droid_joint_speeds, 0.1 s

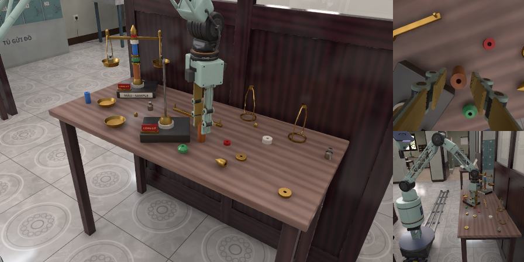R joints 19 41 98 0 41 20, 790 -256 832, 0 0 -100, -63 -78 0, 49. Torso joints 11. Base. Camera -106 -638 1365, 79 35 -50, 42 -91 2

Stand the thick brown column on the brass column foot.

[0.00, 0.00, 0.00, 0.00, 0.00, 0.00, 0.86, 0.000, 0.000, 0.000, 0.00]
